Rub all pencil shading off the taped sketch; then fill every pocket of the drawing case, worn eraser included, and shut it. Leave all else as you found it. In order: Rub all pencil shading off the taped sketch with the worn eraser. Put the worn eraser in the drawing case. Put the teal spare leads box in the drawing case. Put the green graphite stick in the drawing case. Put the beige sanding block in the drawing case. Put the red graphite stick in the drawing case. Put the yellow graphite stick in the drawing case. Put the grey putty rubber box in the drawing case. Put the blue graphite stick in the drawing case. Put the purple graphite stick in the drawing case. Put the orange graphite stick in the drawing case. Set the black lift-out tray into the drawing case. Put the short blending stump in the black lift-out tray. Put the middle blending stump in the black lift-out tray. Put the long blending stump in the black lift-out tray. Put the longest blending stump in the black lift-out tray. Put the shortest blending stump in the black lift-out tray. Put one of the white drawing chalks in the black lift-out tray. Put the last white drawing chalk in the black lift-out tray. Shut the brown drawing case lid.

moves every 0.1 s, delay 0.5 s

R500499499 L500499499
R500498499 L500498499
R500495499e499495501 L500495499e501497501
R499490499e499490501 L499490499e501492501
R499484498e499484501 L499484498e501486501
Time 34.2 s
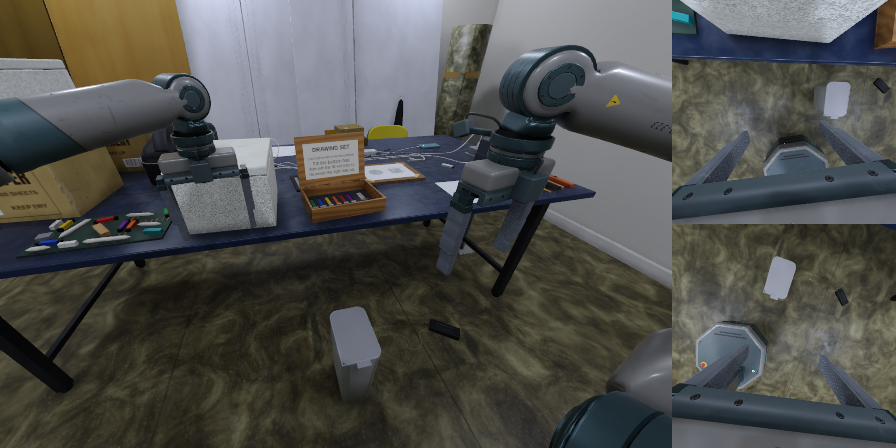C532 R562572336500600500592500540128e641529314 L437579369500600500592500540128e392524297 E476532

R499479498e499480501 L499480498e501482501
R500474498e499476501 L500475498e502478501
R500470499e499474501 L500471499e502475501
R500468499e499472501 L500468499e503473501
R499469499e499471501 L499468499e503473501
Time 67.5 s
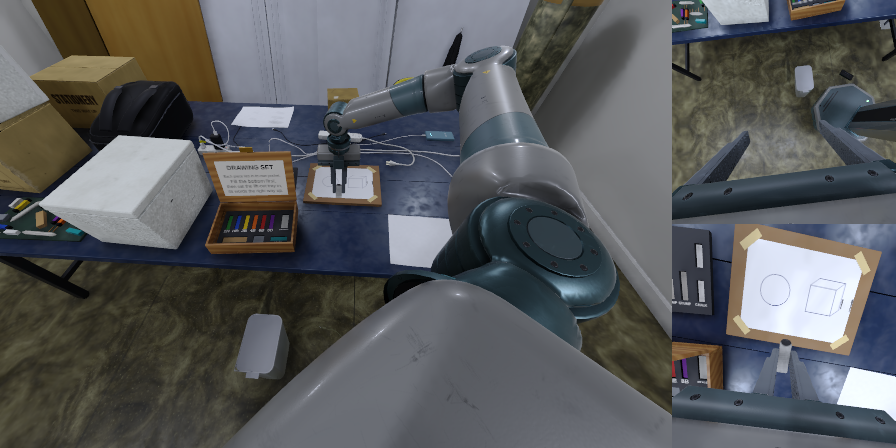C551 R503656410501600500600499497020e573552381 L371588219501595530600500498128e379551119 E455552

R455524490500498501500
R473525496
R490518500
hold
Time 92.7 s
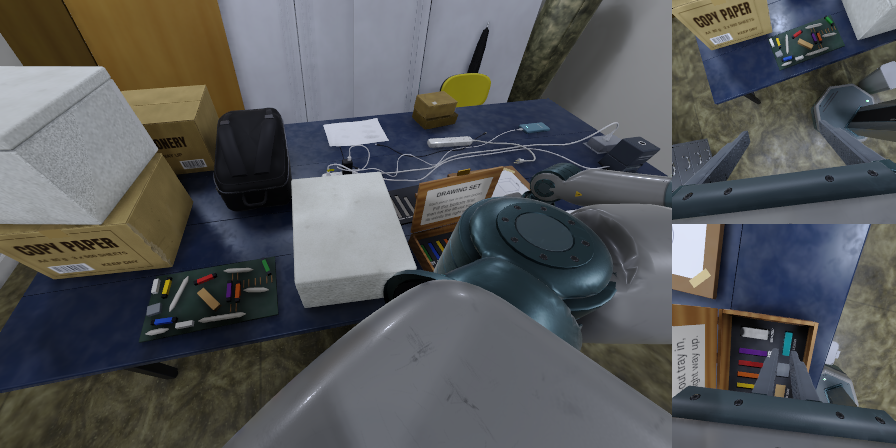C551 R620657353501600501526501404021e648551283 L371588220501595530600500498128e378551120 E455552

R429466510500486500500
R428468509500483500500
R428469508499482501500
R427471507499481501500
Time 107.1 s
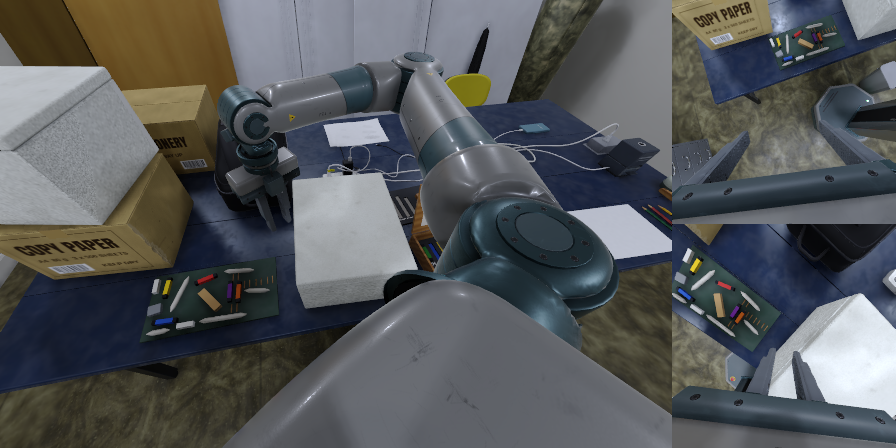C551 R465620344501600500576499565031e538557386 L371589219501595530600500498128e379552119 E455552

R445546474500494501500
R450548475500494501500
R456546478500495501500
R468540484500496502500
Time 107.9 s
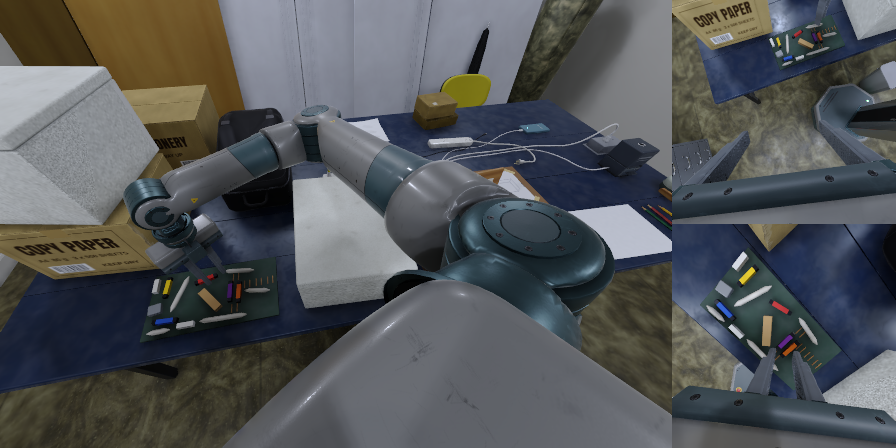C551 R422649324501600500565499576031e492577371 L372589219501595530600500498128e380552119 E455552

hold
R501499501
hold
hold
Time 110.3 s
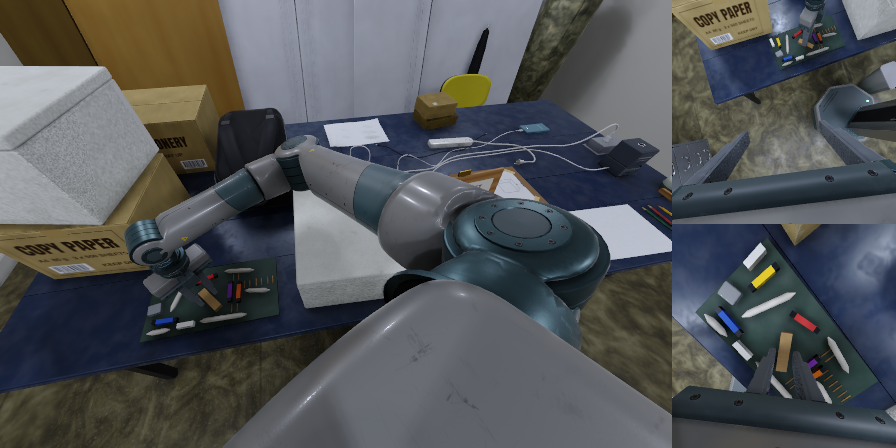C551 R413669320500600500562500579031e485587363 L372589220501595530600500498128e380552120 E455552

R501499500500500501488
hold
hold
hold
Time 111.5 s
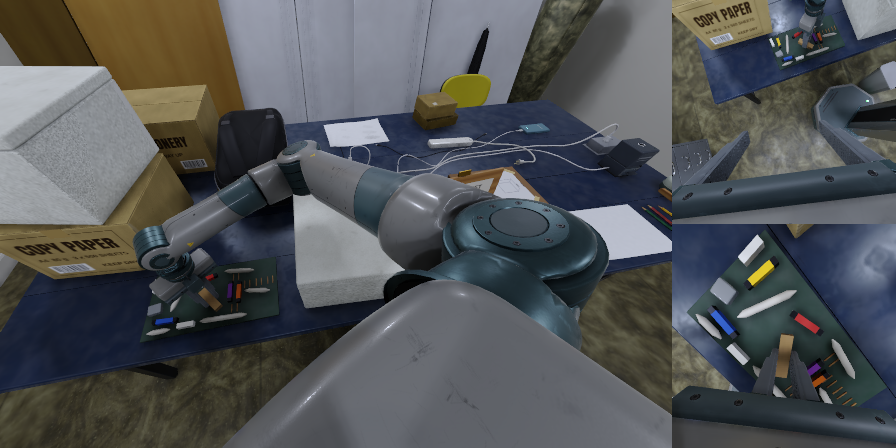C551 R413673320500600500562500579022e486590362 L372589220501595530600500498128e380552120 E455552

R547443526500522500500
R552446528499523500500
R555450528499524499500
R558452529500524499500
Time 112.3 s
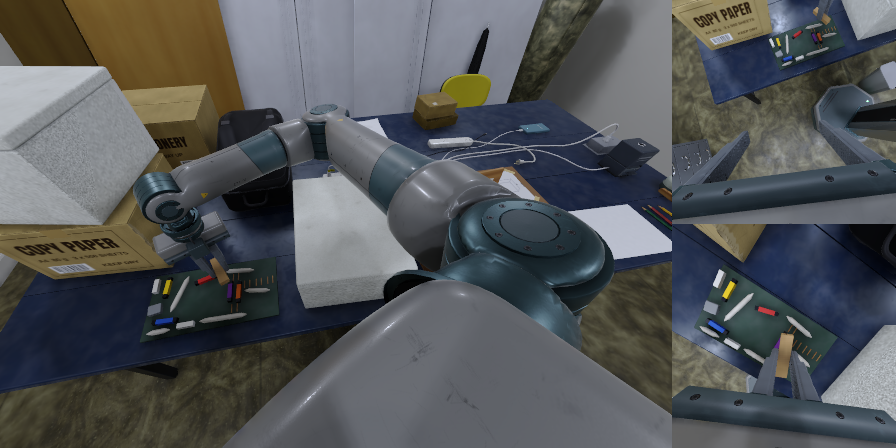C551 R429643329499600501584500554022e501574375 L372589220501595530600500498128e380552119 E455552

R569469528499526499500e577478505
R570471527499526499500
R572475526499526499500
R574478525500526499500
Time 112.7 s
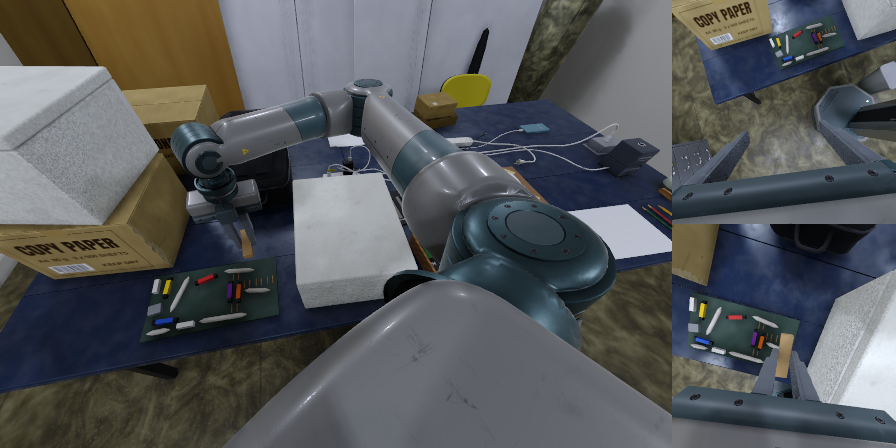C551 R450627340499600501596500526022e523566383 L372589219501595530600500498128e380552119 E455552

R575483523500526499500
R576487521500527499500
R576491519500527500500
R577495517500526500500
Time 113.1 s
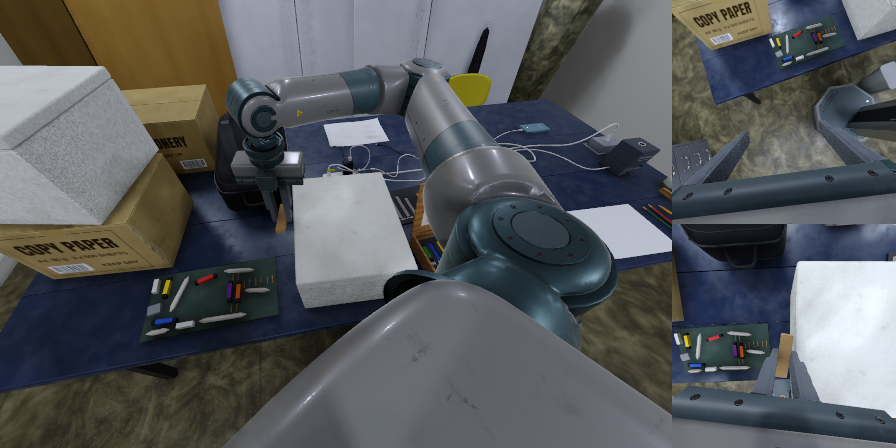C551 R473615349500600500600500494022e550558385 L371588219501595530600500498128e379552119 E455552

R578500515500526499500
R578505512500526499500
R578511508500525499500
R577516504500525500500e567494430
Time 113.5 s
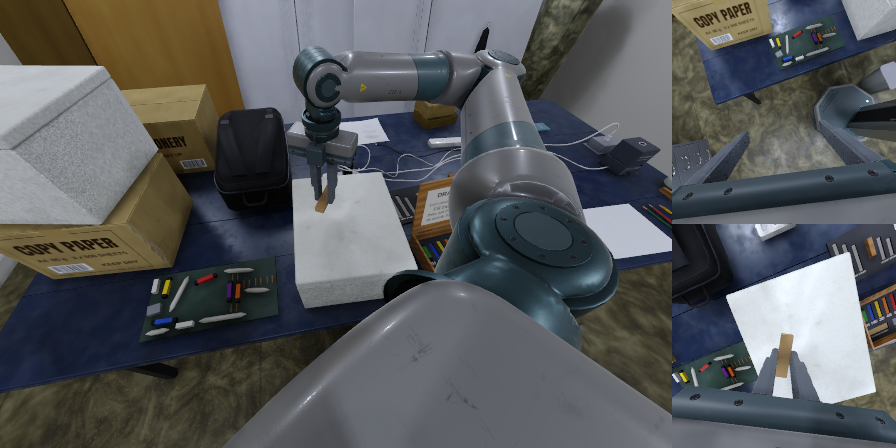C551 R499609358500600500593500463022e580554378 L371588219501595530600500498128e379552119 E455552

R575522500500524499500
R572527496500524500500
R569533491501523499500
R566538486501522500500e535492429
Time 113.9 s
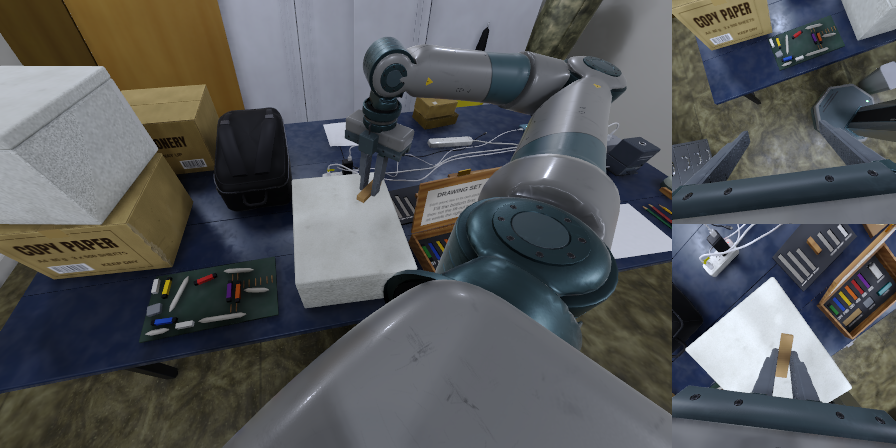C551 R526608363500600500576500435022e611551360 L371588220501595530600500498128e379552120 E455552

R561543480501519500500e527495434
R555548475500516500500e521496441
R549553470500510499500e515497449 Le501498499
R542555467e511500458
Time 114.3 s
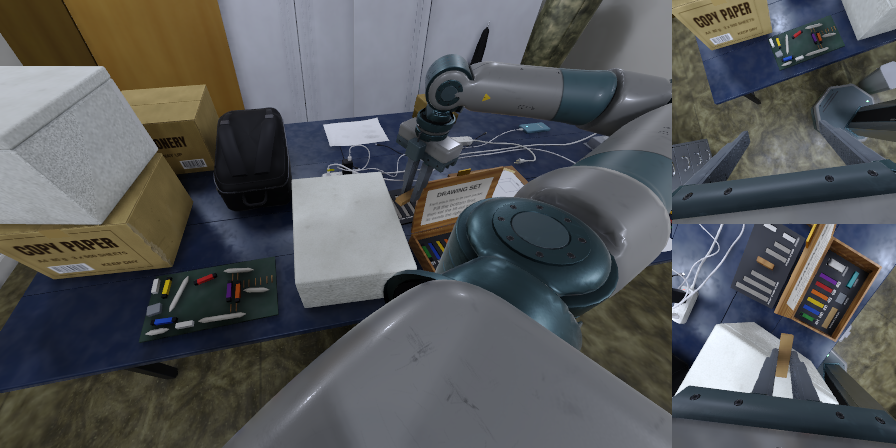C551 R553616364500600500553500415022e632548335 L371588220501595530600500498128e378552120 E455552

R533555466e508503467
R524553468e505507478
R515544475500500500500e504509486
R508534483
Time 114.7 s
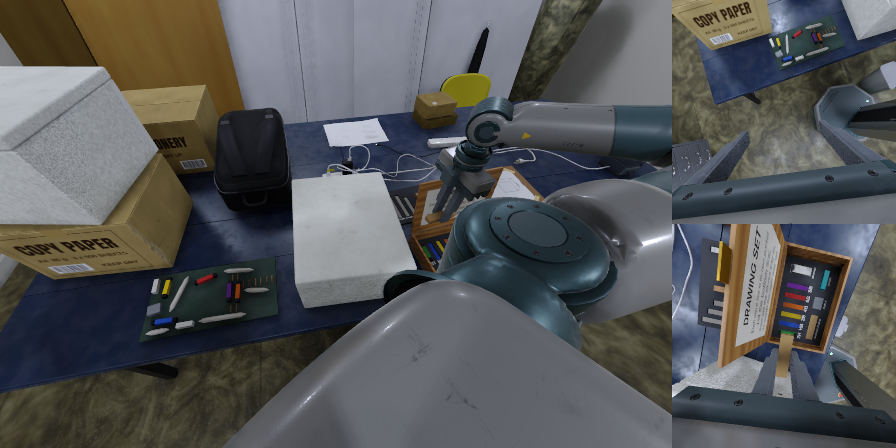C551 R575631358500600500531500405022e643546311 L371588220501595530600500498128e378552120 E455552

R503519491
R501508496
hold
hold
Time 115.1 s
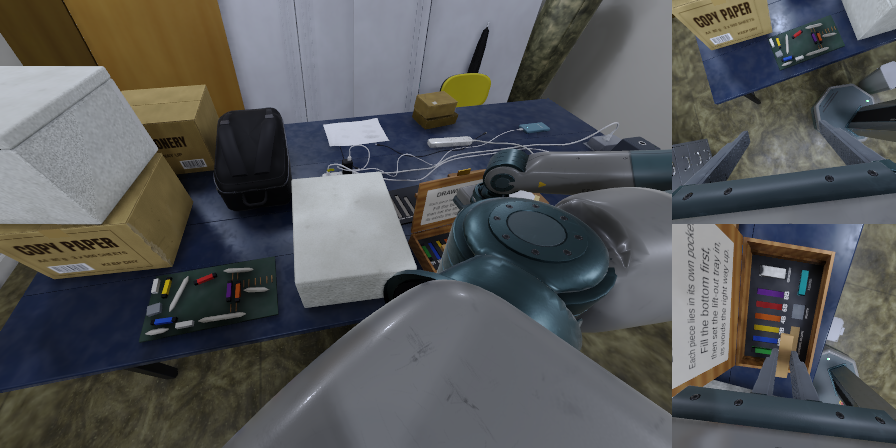C551 R588651347500600500527500404022e646547298 L371588220501595530600500498128e378551120 E455552

hold
hold
hold
hold
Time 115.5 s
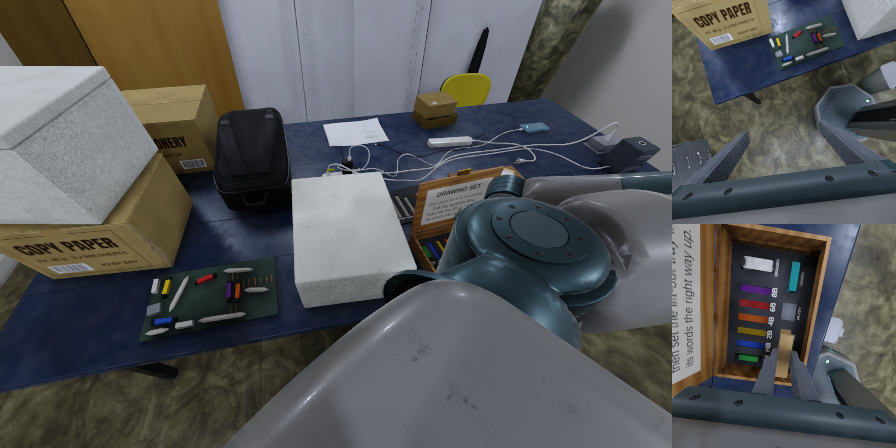C551 R589660342500600500527500404022e647549297 L371588220501595530600500498128e378551120 E455552

R500500500
hold
hold
R499513500
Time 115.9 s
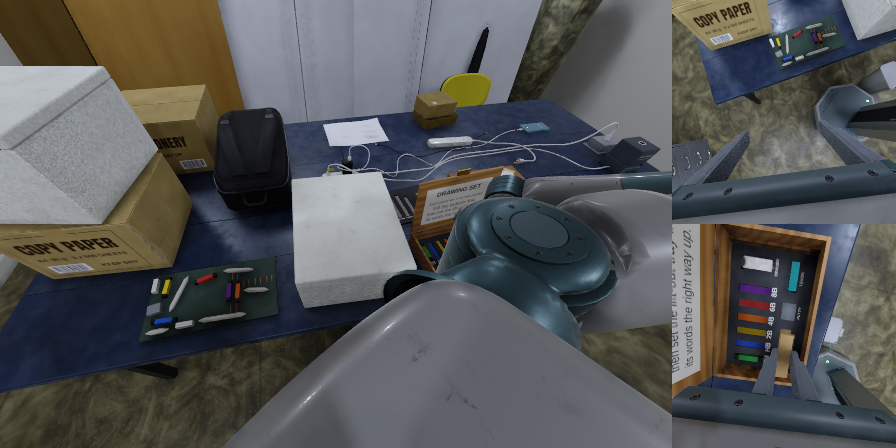C551 R589660342500600500527500404022e647549297 L371588220501595530600500498128e378551120 E455552

R499524501
R499528501
R500524501e498514509
R501519500
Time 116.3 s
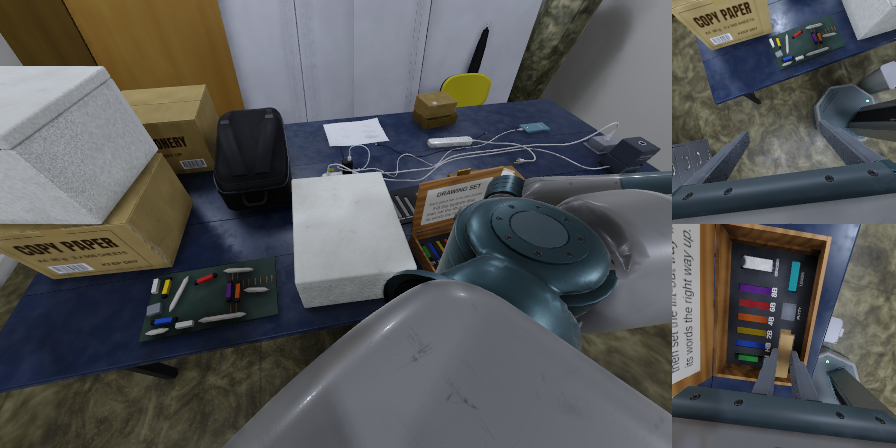C551 R589660342500600500527500404022e647549297 L371588220501595530600500498128e378551120 E455552

R500515499
R500509499
hold
R500501500
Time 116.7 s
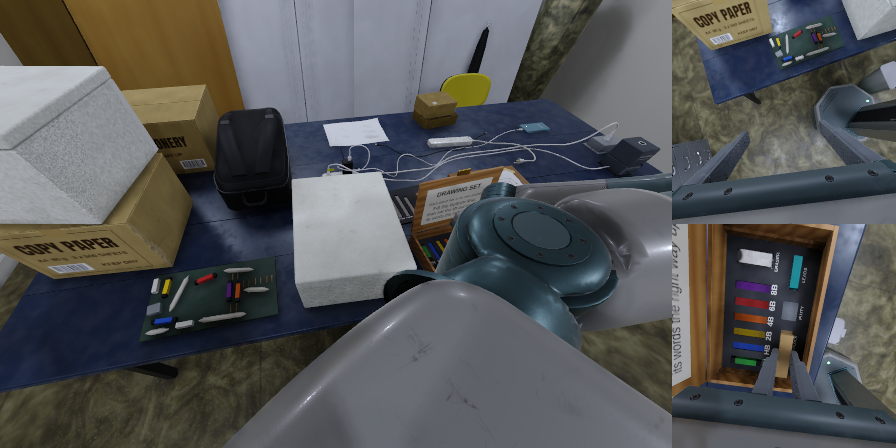C551 R589667342500600500527500404022e646552301 L371588220501595530600500498128e378551120 E455552

hold
hold
R500500500500500501506
hold
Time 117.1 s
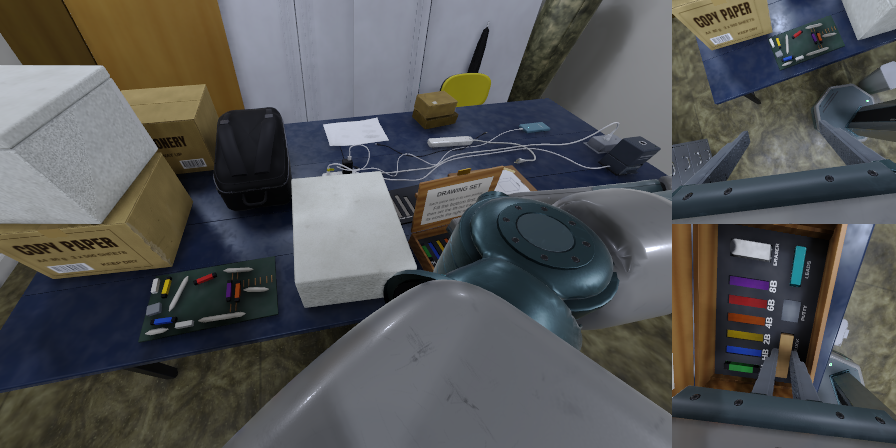C551 R589672342500600500527500404022e645555303 L371588220501595530600500498128e378551120 E455552

hold
hold
R501495500
R501486500
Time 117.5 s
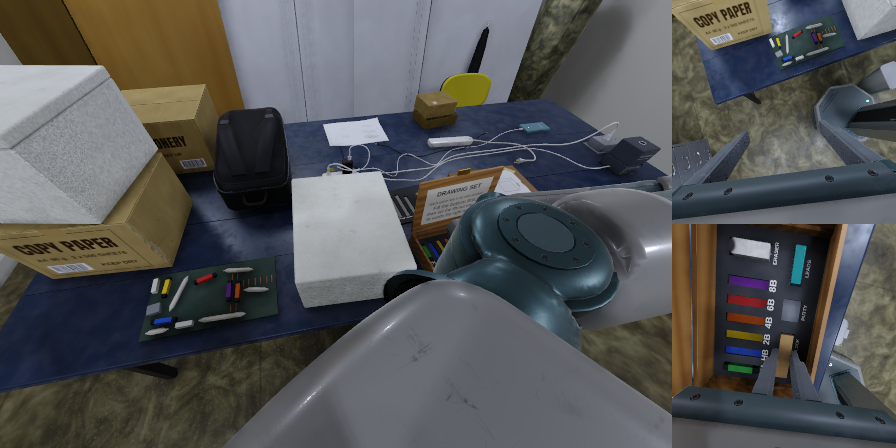C551 R589673342501600500527500404022e645555303 L371588220501595530600500498128e378551120 E455552

R497473504
R492460512500499500500e500486498 Le500499500
R483449522500498500500e498487507 Le499499500
R474441530e496489516
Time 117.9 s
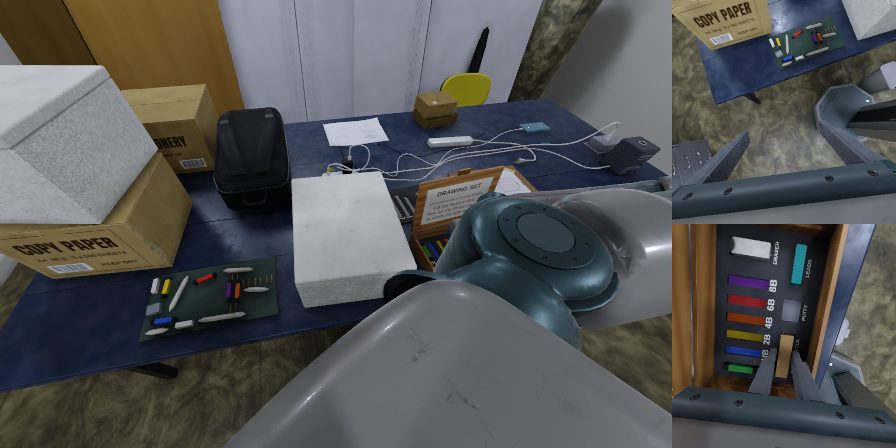C551 R589673342500600500527500404028e645555303 L371588220501595530600500498128e378551120 E455552

R466438533500498500493e492493528
R460438533500498500500e489498537 Le501499499
R454440530500498500500e484502545
R448442527500498500500e479505553
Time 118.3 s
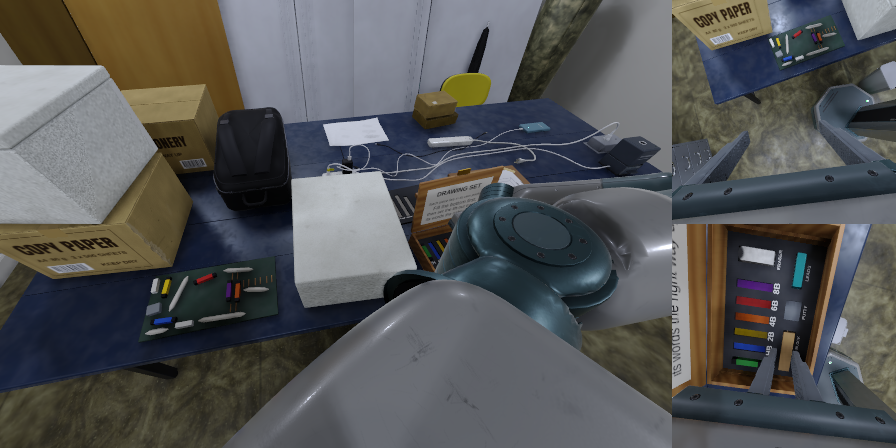C551 R588665344500600500527500404028e646551302 L371588220501595530600500498128e378551120 E455552

R443445523500498500500e473506560
R438449519500498500500e466507566
R433455514500498500500
R429460509500497500500
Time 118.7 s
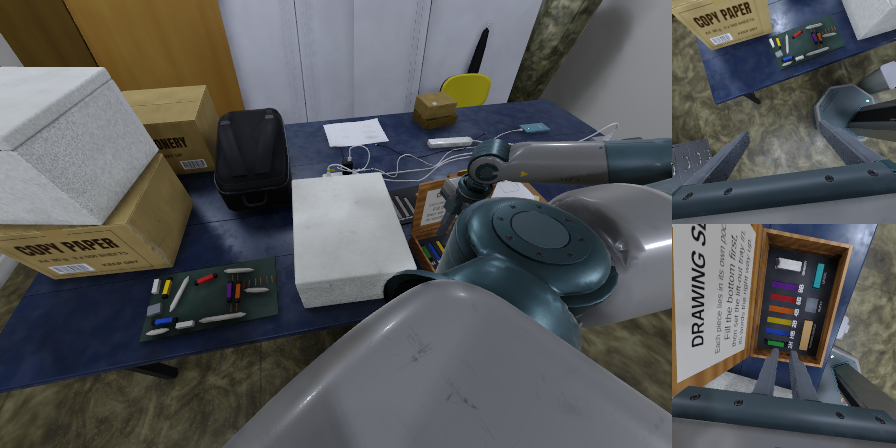C551 R577644355500600500529500404021e644550309 L371589220501595530600500498128e379552120 E455552

R425467504
R422474499500498500500
R421481494500498500500
R420488490500497501500
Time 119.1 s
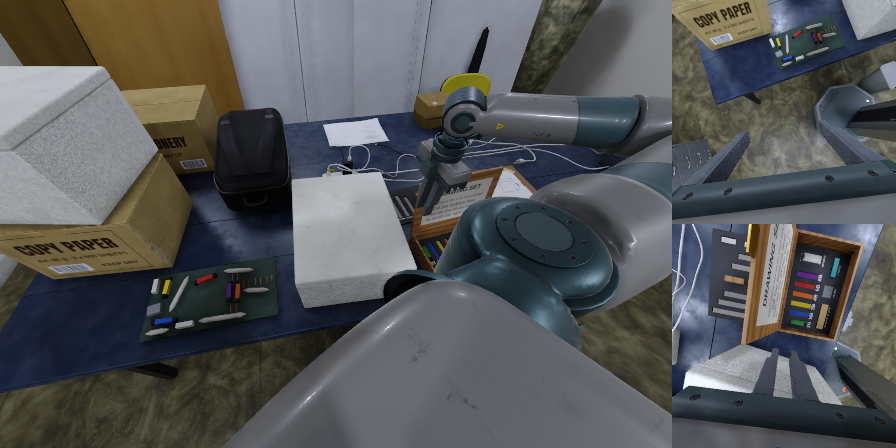C551 R558624364500600500531500405021e636551329 L371588220501595530600500498128e378552120 E455552

R420495487e416498552
R420502484500498501500e413499545
R421507482500498501500e411500537
R422513480500498501500e412505530
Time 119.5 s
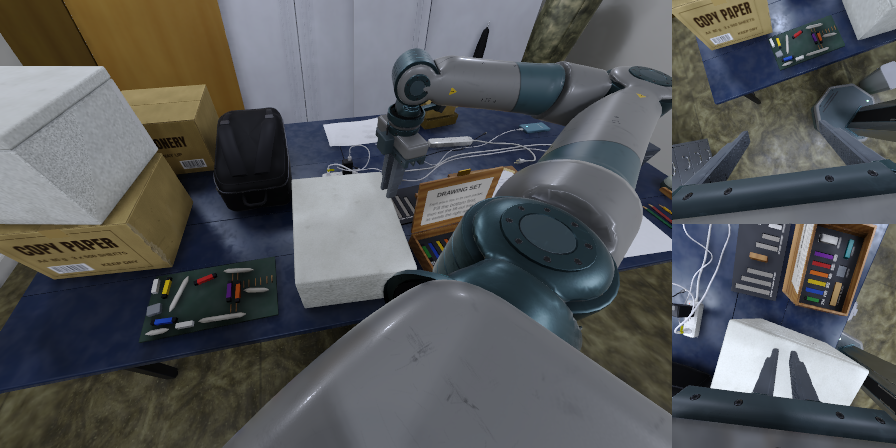C551 R532612366500600500534500406021e616551356 L371588220501595530600500498128e378552120 E455552

R424517480500498501500e412506522
R425522479500498501500
R427526478500498501500
R428530478501498501500
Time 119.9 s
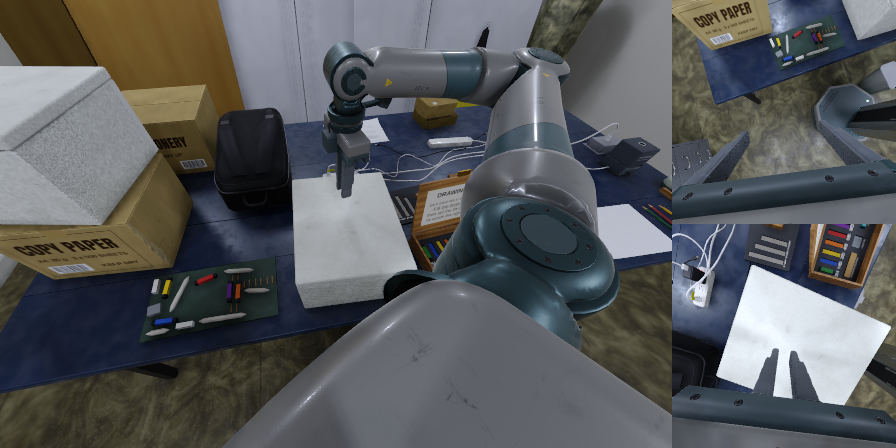C551 R503610363500600500537500407021e587551376 L371589220501595530600500498128e379552119 E455552

R430534478501498501500
R431536479500498501500
R433539479500498501500
R434541479500498502500e434524482
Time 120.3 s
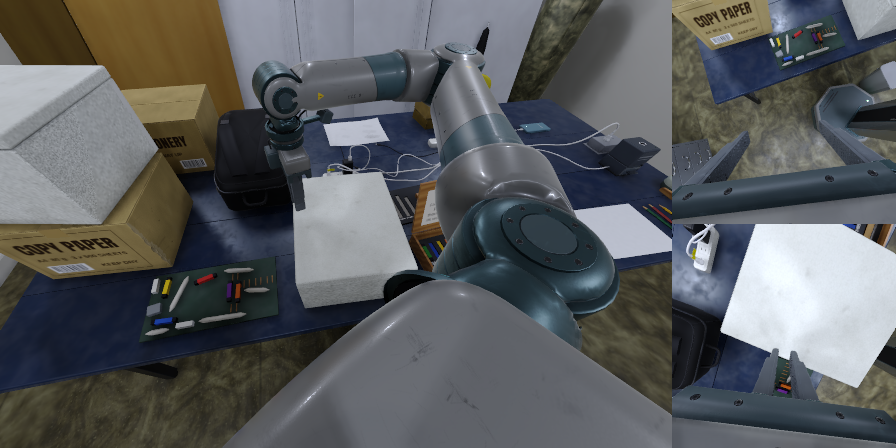C551 R476615356501600500539500408021e555552385 L371588220501595530600500498128e379552119 E455552

R435544480500498502500
R437546481500498502500
R440547482
R444548483501498501500
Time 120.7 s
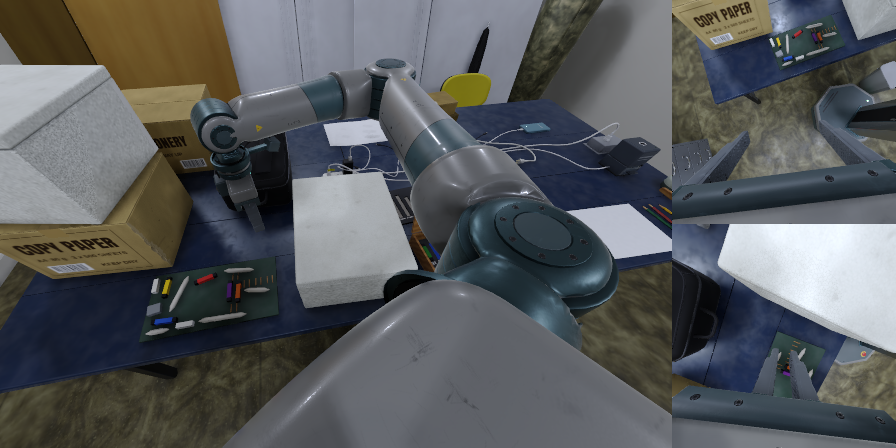C551 R450627348501600500541500409021e526560385 L372588219501595530600500498128e379552119 E455552

R452543487
R463534491
R478523495
R490512499
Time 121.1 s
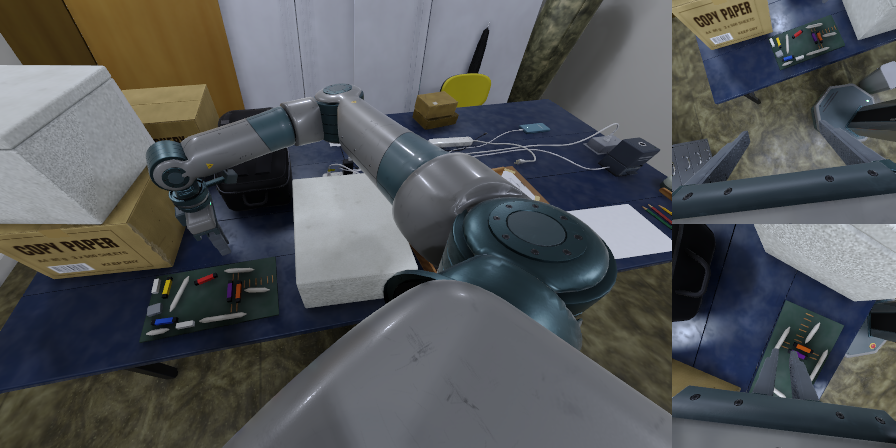C551 R426642341501600500543499410021e503569377 L372588219501595530600500498128e380552119 E455552

hold
hold
hold
hold
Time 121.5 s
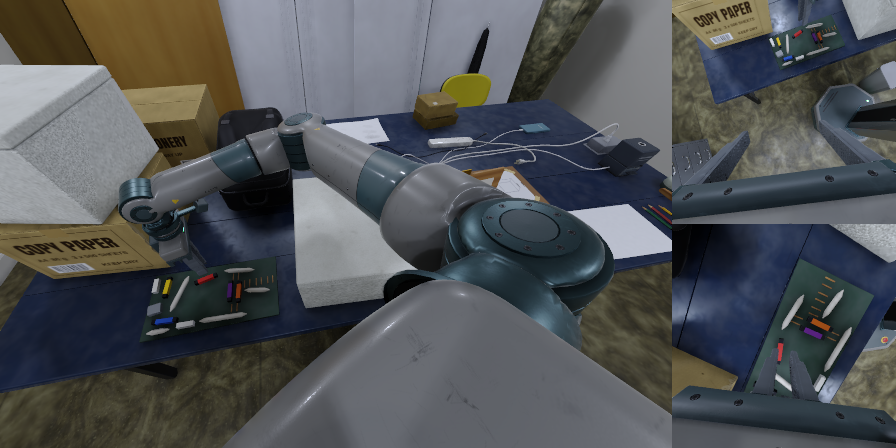C551 R408657335501600500545500411021e486578367 L372588219501595530600500498128e380552120 E455552

hold
hold
hold
hold
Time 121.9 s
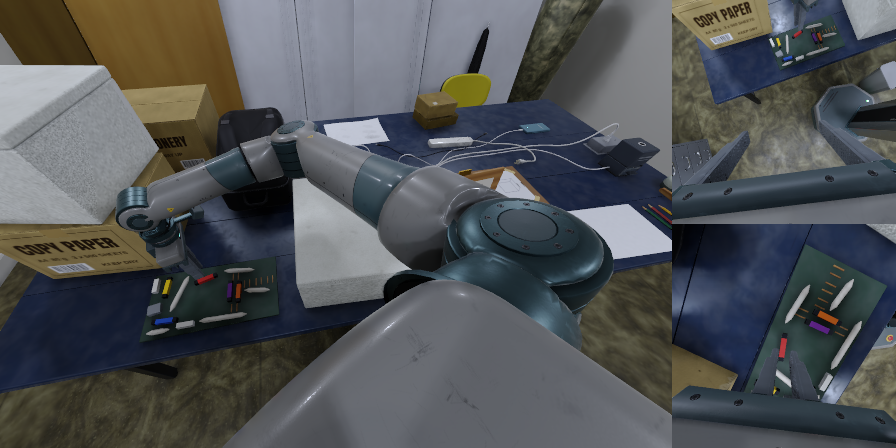C551 R405661335500600500545500411021e484580365 L372588220501595530600500498128e380552120 E455552

R502498500
hold
hold
hold
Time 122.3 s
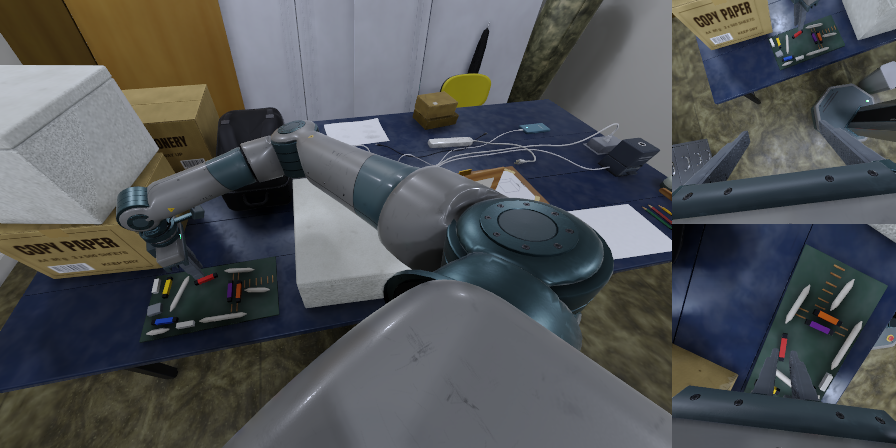C551 R405661335500600500545500411021e484580365 L372588220501595530600500498128e380552120 E455552

hold
hold
hold
R501510501
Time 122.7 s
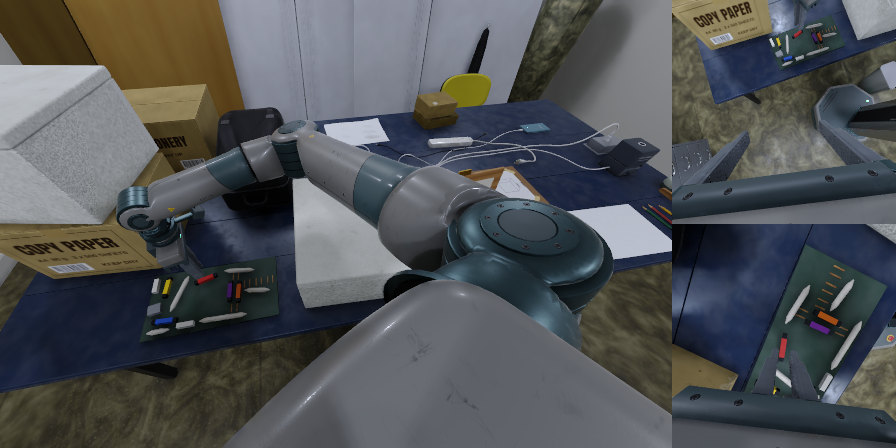C551 R405661335500600500545500411021e484580365 L372588220501595530600500498128e380552120 E455552

R501521502
R501526501
R500523501
R501519501
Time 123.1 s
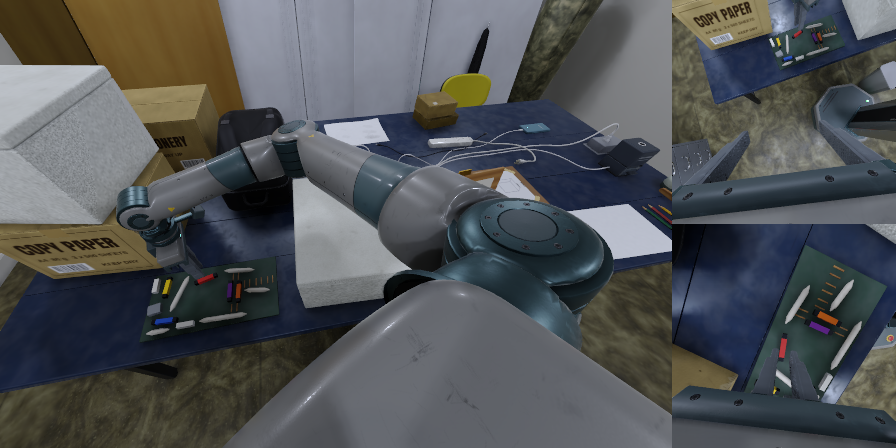C551 R405661335500600500545500411021e484579365 L372588220501595530600500498128e380552120 E455552

R501515500
R501510500
R501505500
hold
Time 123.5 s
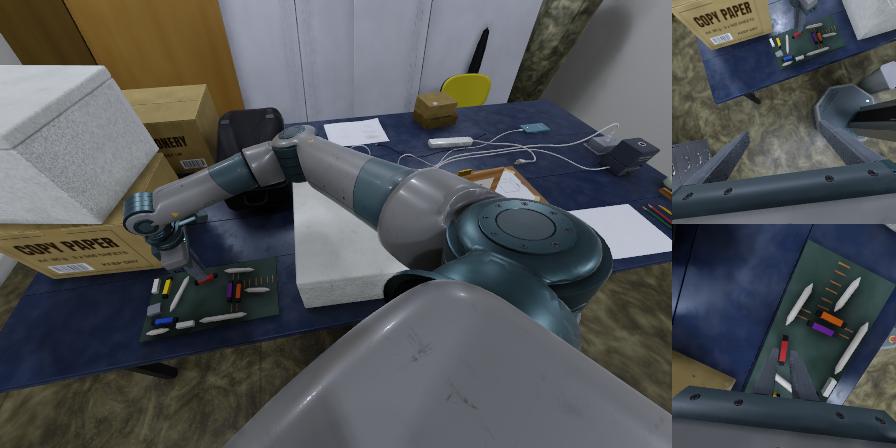C551 R405666336500600500545500411021e484583364 L372588220501595530600500498128e380552120 E455552

hold
R501499500500500500489
hold
hold
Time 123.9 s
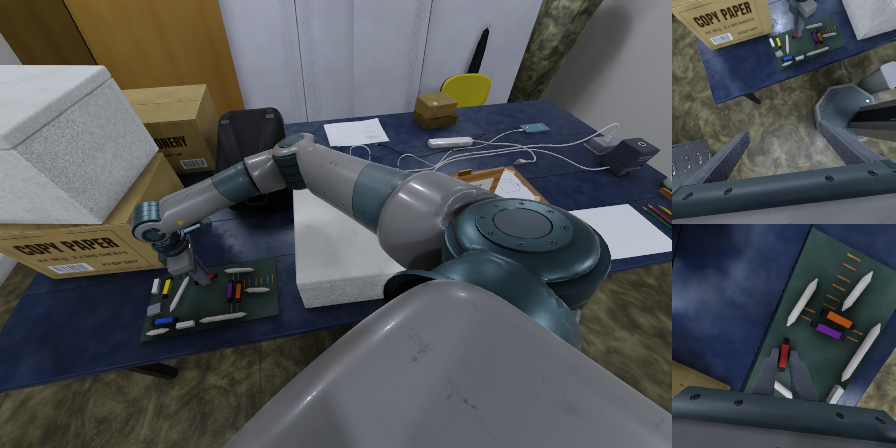C551 R405672336500600500545500411021e484586362 L372588220501595530600500498128e380552120 E455552

hold
hold
R501499500500500500497
R502499500500500500507
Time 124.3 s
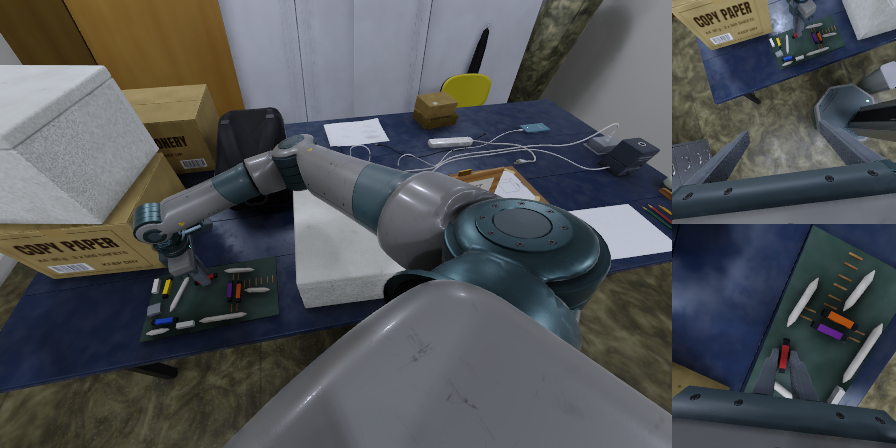C551 R405673336500600500545500411016e484586362 L372588220501595530600500498128e380552120 E455552

hold
hold
R501499500
hold
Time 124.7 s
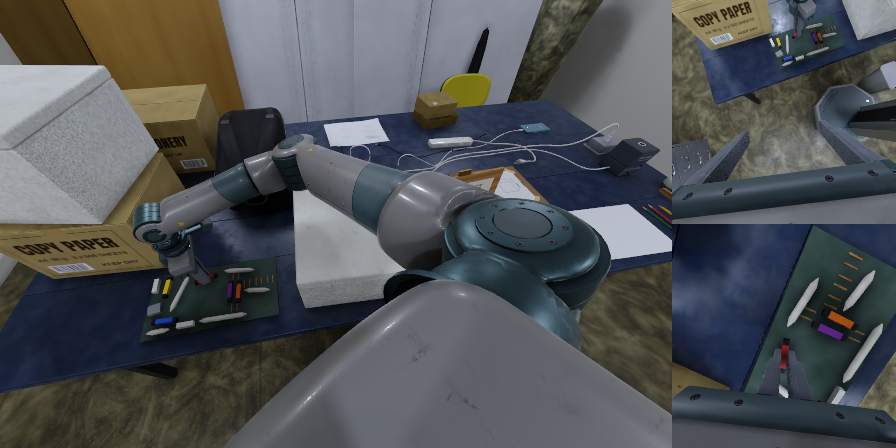C551 R405673336500600500545500411012e484586362 L372588220501595530600500498128e380552120 E455552

hold
R501490500499500501500
R503480500499499501500
R511467503499495501500
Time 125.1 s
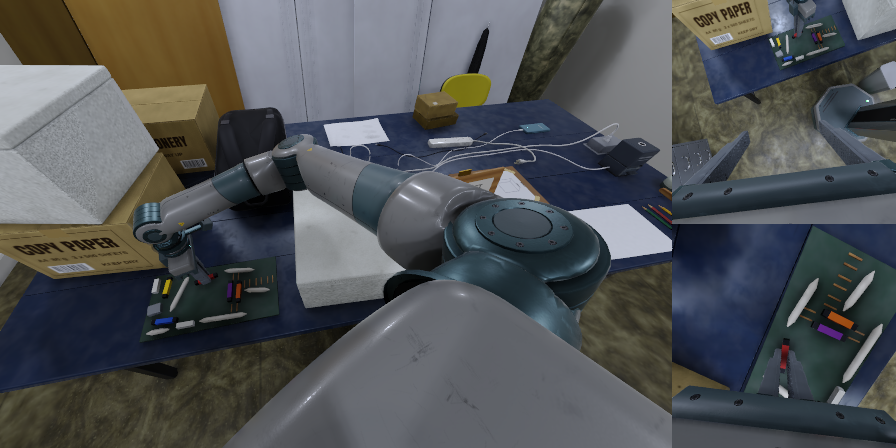C551 R405673336500600500545500411012e484586362 L372588220501595530600500498128e380552120 E455552

R523459506500491500500
R536451511500488500500
R546447514500486499500
R553446516500485499500
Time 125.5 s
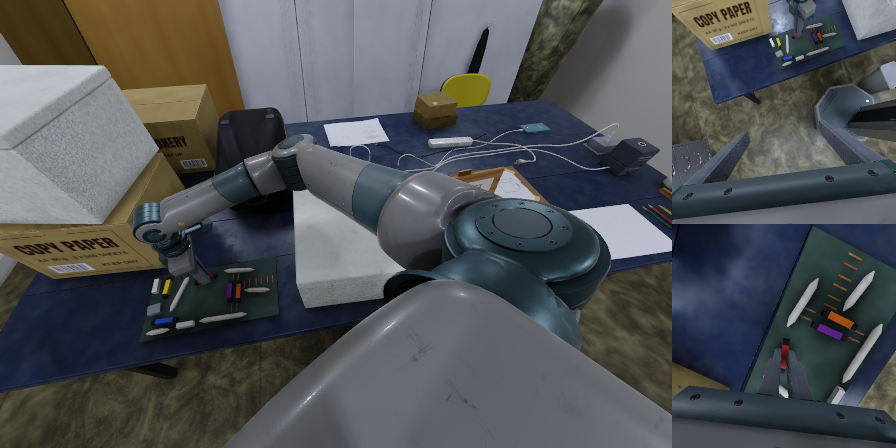C551 R405672336500600500545500411012e484586362 L372588220501595530600500498128e380552120 E455552

R557447516500484499500
R561450516499484499500
R562452516499484499500
R564454516500484499500e559470519
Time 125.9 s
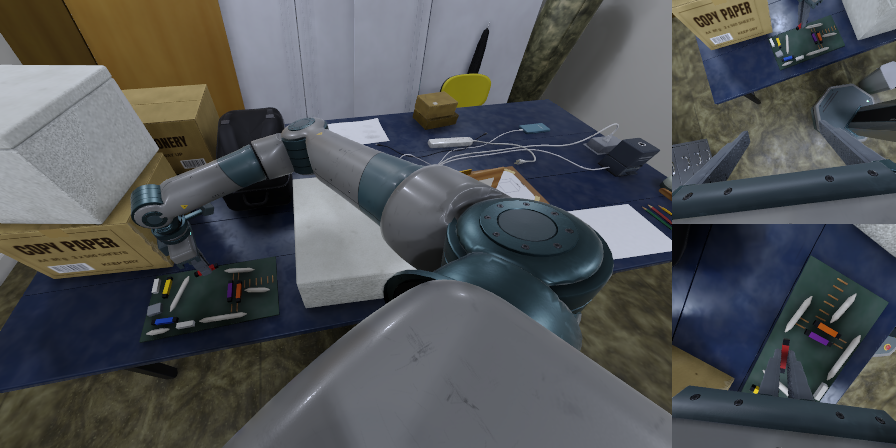C551 R411659338499600500553501415012e490578369 L372588220501595530600500498128e380552120 E455552

R565456516500483499500e561471515
R567458515500483499500e563472511
R568461515499483499500 Le499498502
R570464515499483499500
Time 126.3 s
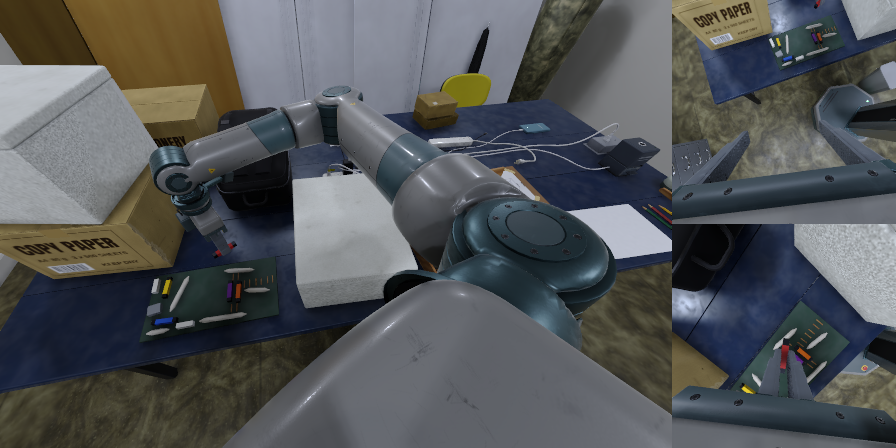C551 R430641343499600500568501426012e508567379 L372588219501595530600500498128e380552119 E455552

R571466515500483499500
R573470514500482499500
R574473514500482499500
R575477514500483499500
